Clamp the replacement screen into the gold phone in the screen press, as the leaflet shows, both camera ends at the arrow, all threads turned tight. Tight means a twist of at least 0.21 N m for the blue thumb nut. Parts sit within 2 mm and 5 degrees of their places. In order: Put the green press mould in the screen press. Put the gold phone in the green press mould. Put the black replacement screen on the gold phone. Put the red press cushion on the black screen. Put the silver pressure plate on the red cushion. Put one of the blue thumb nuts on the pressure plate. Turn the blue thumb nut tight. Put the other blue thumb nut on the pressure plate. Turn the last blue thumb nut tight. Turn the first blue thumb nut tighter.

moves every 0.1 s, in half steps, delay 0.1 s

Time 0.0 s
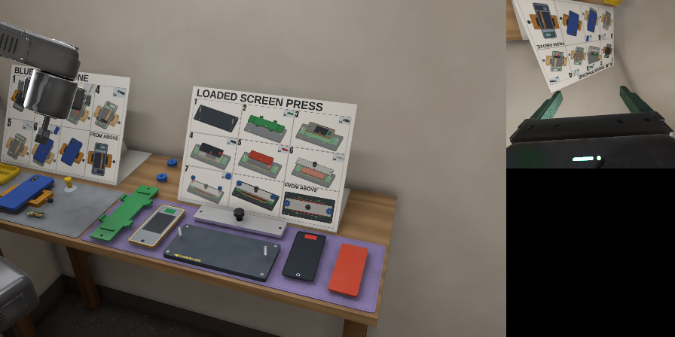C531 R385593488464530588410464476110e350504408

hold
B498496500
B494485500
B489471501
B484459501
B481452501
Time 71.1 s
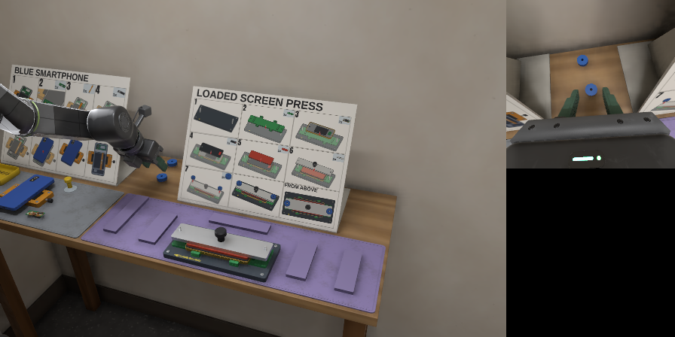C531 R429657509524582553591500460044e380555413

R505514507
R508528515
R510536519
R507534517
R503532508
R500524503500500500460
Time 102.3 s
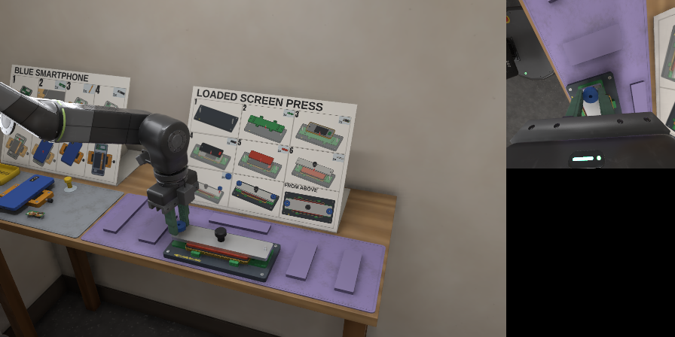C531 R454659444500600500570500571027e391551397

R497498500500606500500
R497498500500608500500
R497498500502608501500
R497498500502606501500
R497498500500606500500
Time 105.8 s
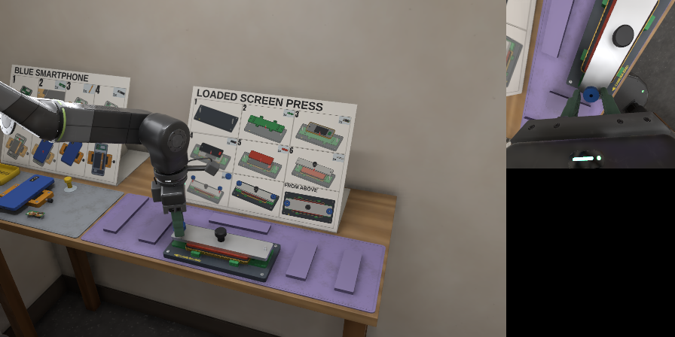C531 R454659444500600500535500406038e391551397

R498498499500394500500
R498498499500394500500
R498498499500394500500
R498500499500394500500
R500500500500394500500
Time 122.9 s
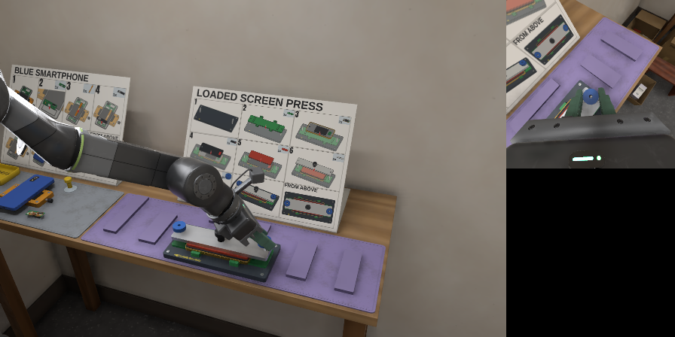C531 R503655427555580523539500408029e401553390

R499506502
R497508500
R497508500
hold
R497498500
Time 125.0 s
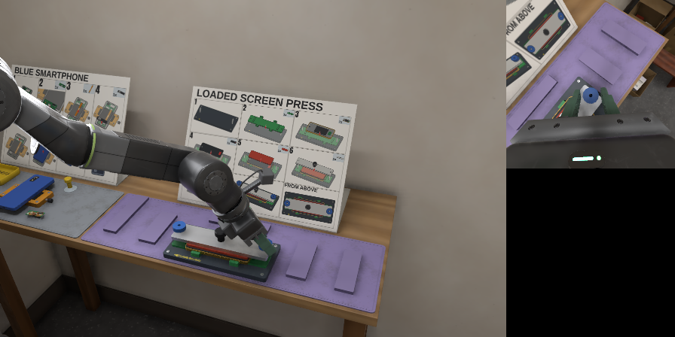C531 R503658427541590517539500408038e405555392

R496502499487500533500
R496502499487500533500
R494500498488500532500
R494500498486500531500
R494500498489500528500
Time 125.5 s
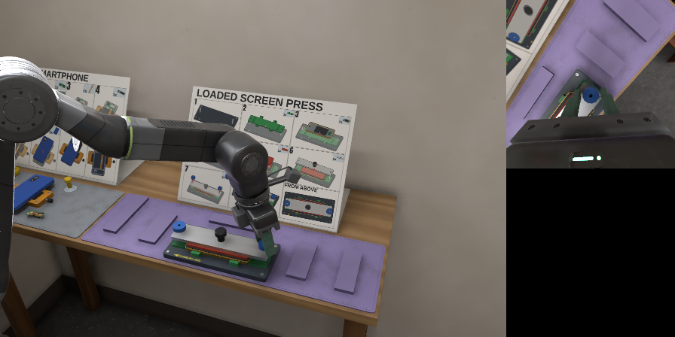C531 R502658427512599505539500408038e416561397

R496500499490500523462
R496498499495504514500
R497498500499512504500
R498498499500546500500
R497500500500582500500
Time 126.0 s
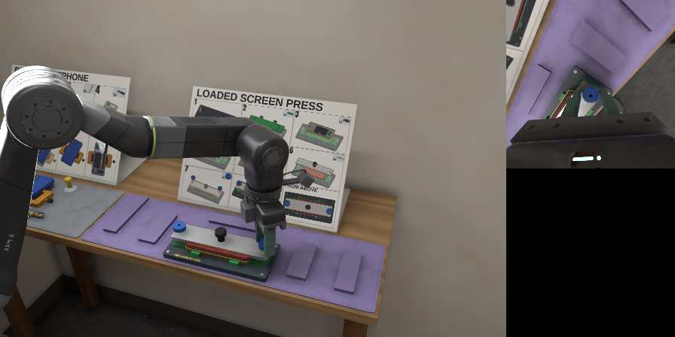C531 R502658426500600500523500403029e420564399

R497500500500598500500
R497500500500600500500
R497500500500600500500
R497500500500600500500
R498500499500600500500
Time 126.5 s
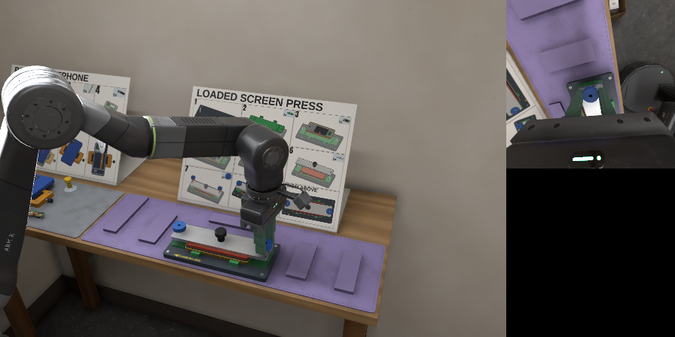C531 R502658427500600500435500424029e420564399

R498500499500602500500
R498500499500602500500
R496498499500600500500
R496498499500600500500
R496498499500600500500
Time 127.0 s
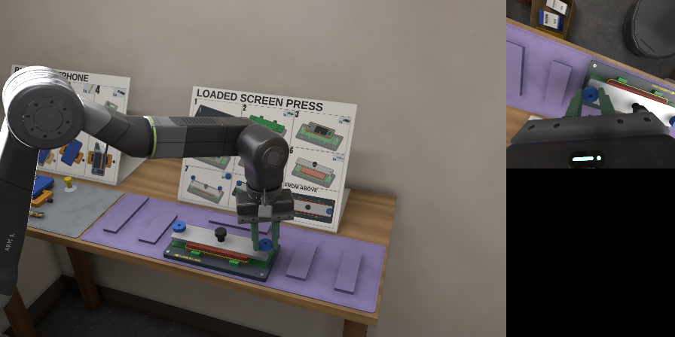C531 R502658427500600500401500510029e420564399

R496498499500600500500
R496498499500594500510
R496498499500562500500
R496498499500520500500
R496498499500462500500
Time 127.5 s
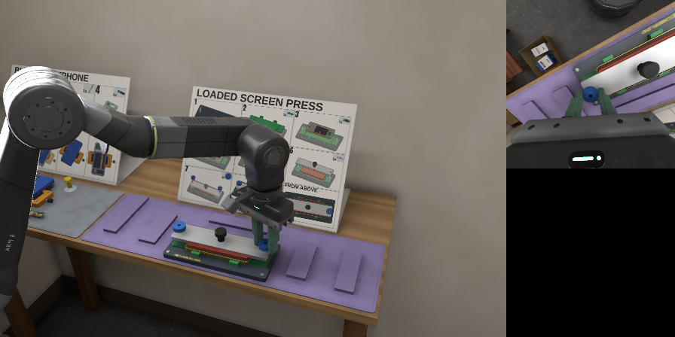C531 R502659426500600500427500568039e420564399

R497498500501416498500
R497498500500396500500
R498498499500392500500
R498498499500394500500
R498498499500394500500
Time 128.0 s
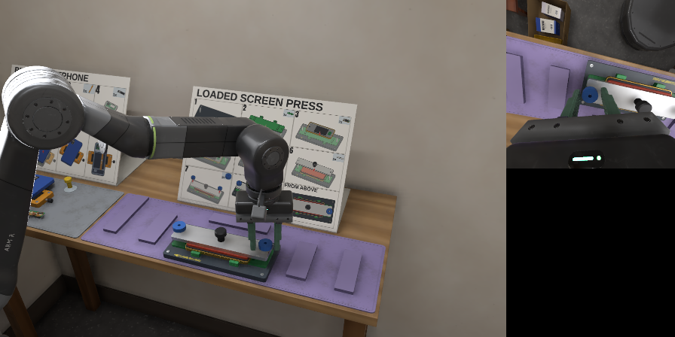C531 R502659426500600500401500483039e420564399

R497498500500394500500
R497498500500394500500
R497498500500394500500
R497498500500392500500
R498498499500392500500
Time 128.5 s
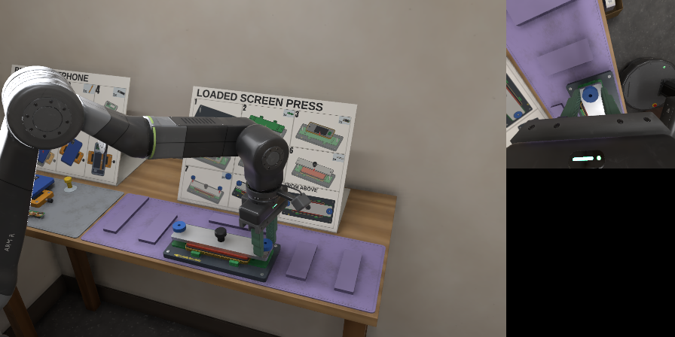C531 R502658426500600500462500407039e420564399

R498498499500394500500
R497498500500394500500
R497498500500394500500
R497498500500394500500
R498498499500394500500
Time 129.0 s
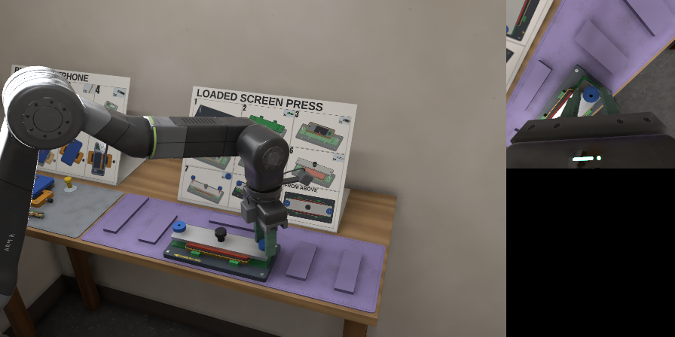C531 R502658426500600500550500414039e420564399

R498498499500394500500
R498498499501394498500
R497498500501394498500
R497498500498392499500
R497498500498392499500
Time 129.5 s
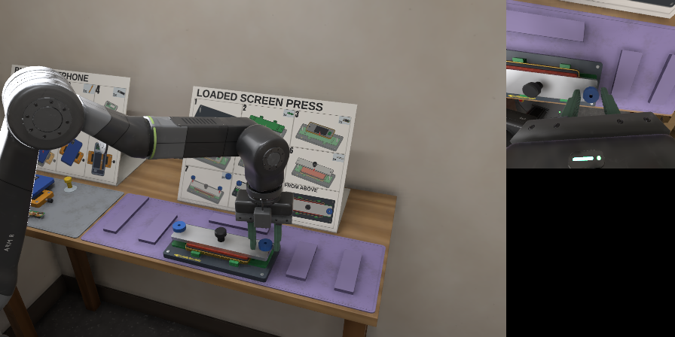C531 R502658426500600500600500508039e420564399

R497498500500394500500
R498498499500394500500
R498498499500394500500
R497498500501394498500
R497498500501394498500
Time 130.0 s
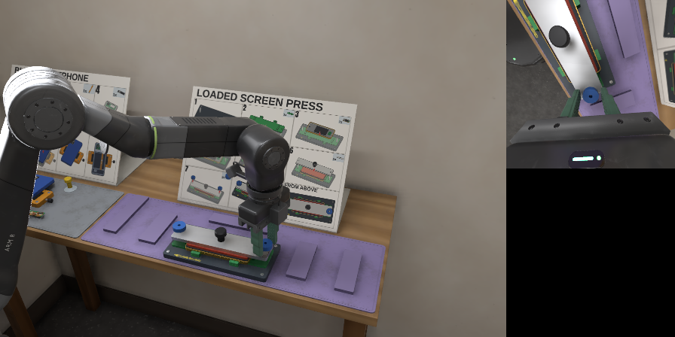C531 R502658427500600500546500589039e420564399

R498498499500394500500
R498498499500400500462
R497498500500434500500
R497498500500472500500
hold
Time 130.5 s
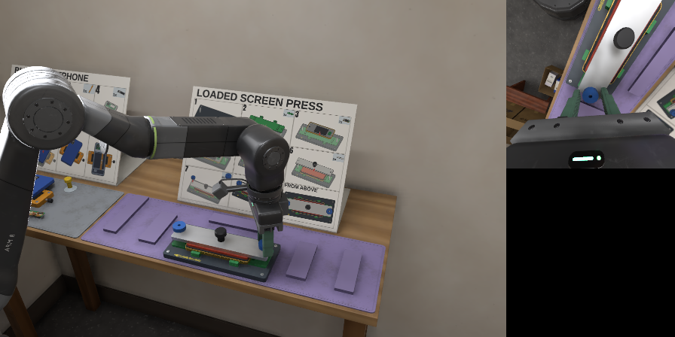C531 R502658426500600500478500598037e421564399

hold
hold
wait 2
R497500500501546498500
R497500500501590498500
R497498500500606500500
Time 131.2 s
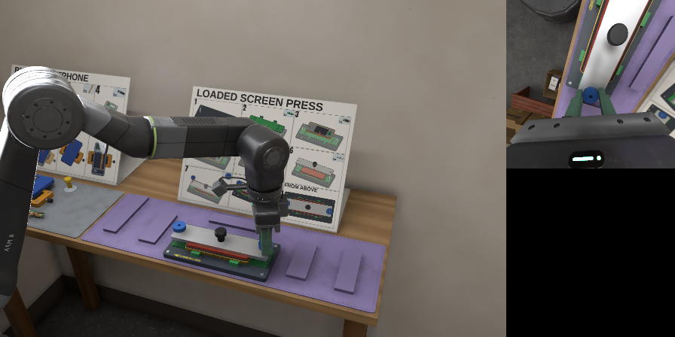C531 R502658426500600500510500599029e420564399

R497498500500606500500
R497498500500606500500
R497498500500606500500
R497498500500608500500
R497498500500608500500
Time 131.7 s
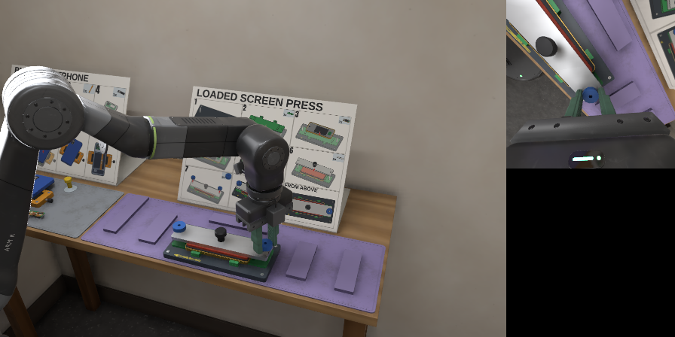C531 R502658426500600500590500544029e420564399

R496498499500606500500
R496498499500606500500
R496498499500606500500
R496498499500606500500
R496498499500608500500
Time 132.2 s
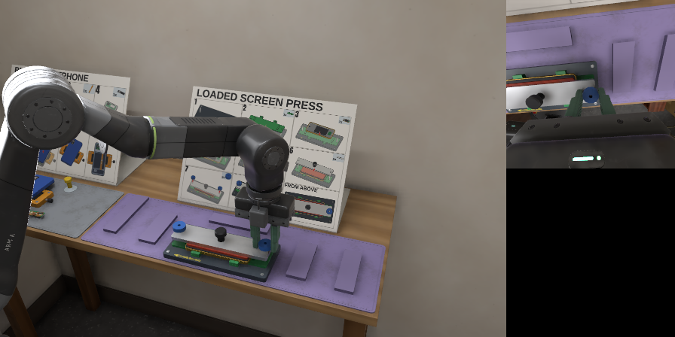C531 R502658426500600500585500447029e420564399

R496498499500608500500
R496498499500606500500
R496498499502606501500
R496498499502606501500
R494498500500606500500
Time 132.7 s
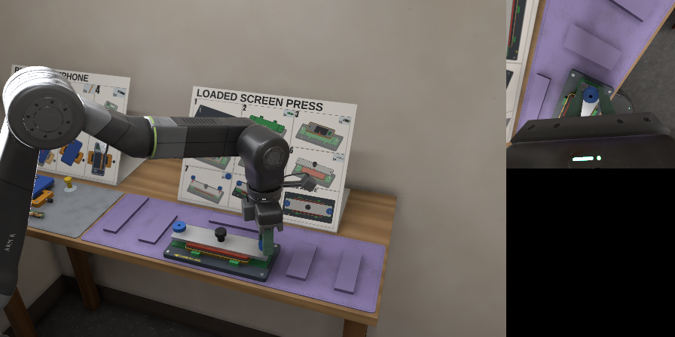C531 R502659426500600500499500400029e420564399

R494498500500608500500
R494498500502608501500
R494498500502606501500
R494498500500606500500
R496498502500606500500
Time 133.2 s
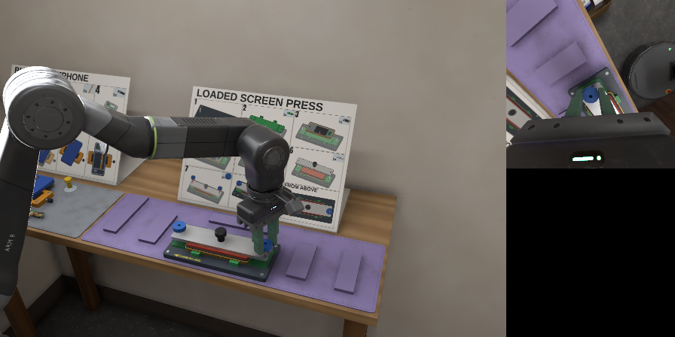C531 R502659426500600500415500448029e420564399

R496498502501606498500
R496498502501606498500
R496498502501608498500
R496498502501608498500
R496498502501600498510
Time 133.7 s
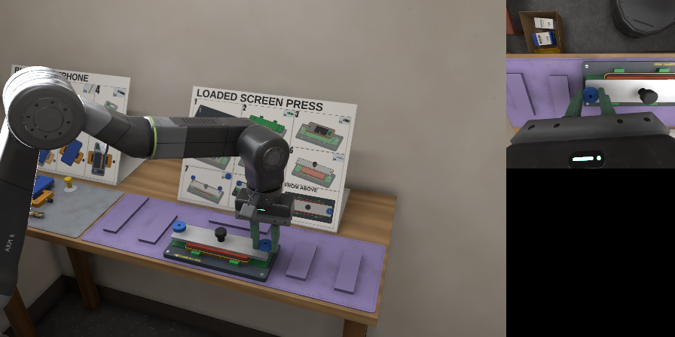C531 R502659426500600500411500546029e420564399

R497498500501564498509
R497498500500520500500
R497498500500462500500
R497498500501416498500
R497496500501396498500
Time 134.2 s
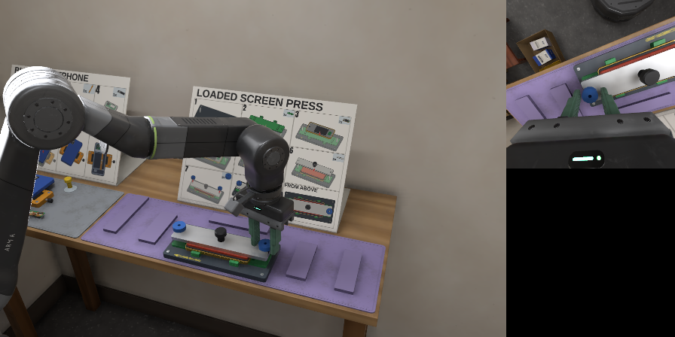C531 R501659427500600500410500543038e420564399

R498496499500394500500
R498498499500394500500
R498500499500392500500
R497498500500392500500
R497498500500394500500
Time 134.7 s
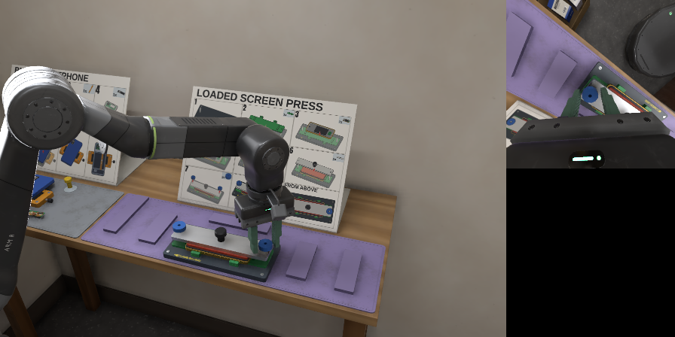C531 R502659426500600500416500445038e420564399

R497498500501394498500
R498498499501394498500
R498498499498394499500
R498498499498394499500
R497498500500394500500
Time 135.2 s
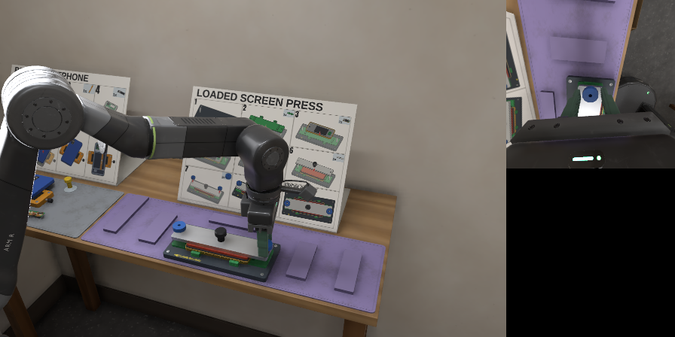C531 R502658426500600500502500400038e420564399

R497498500500394500500
R497498500500394500500
R497498500500392500500
R498498499500392500500
R498498499498394499500
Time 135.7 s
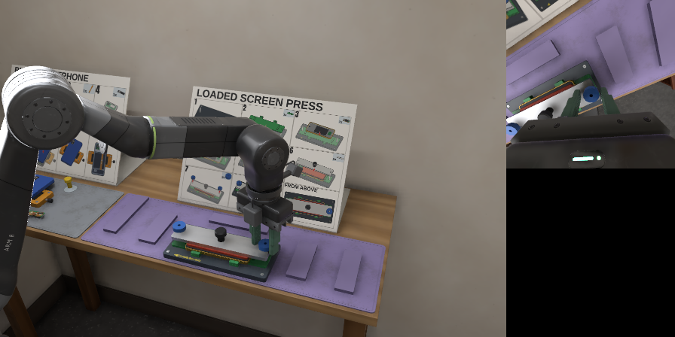C531 R502658426500600500586500449038e420564399

R497498500498394499500
R497498500500394500500
R498498499500394500500
R498498499500394500500
R497498500500394500500
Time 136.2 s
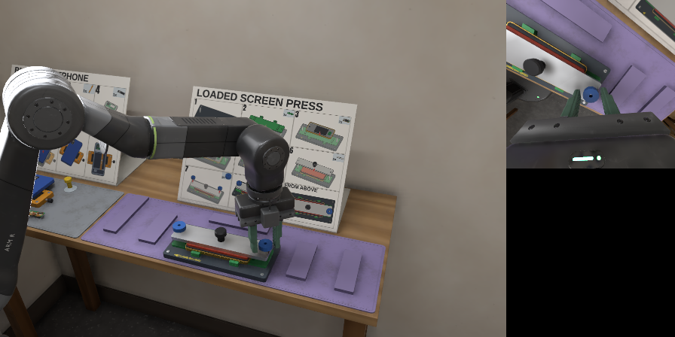C531 R502658426500600500589500546038e420564399

R497498500501394498500
R497498500501392498500
R498498499500392500500
R498498499500394500500
R497498500500402500462
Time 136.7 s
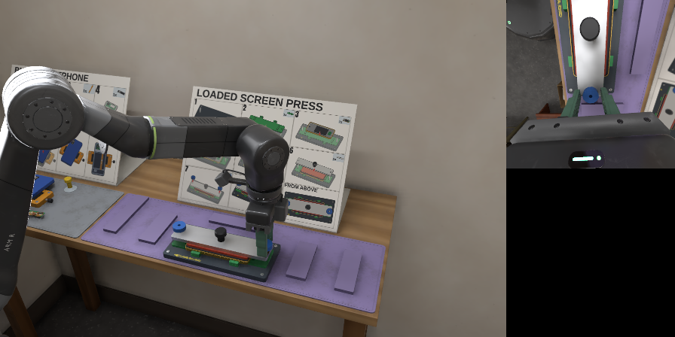C531 R502658426500600500507500600038e421564399

R497498500500436500500
R497498500501472498500
hold
hold
R497498500500500500500
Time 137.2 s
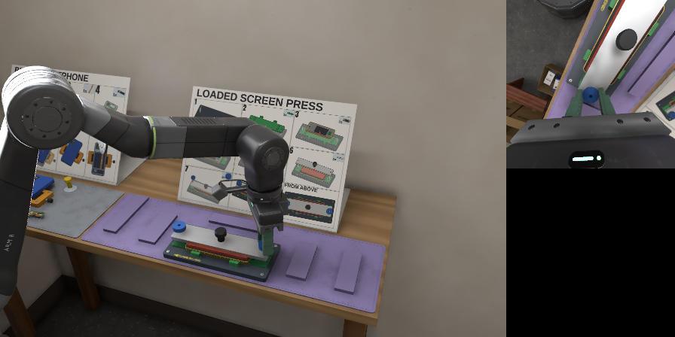C531 R502658426500600500477500597028e420564399

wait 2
R497498500500546500500
R497498500500590500500
R497498500500606500500
R497498500500606500500
R497498500500606500500
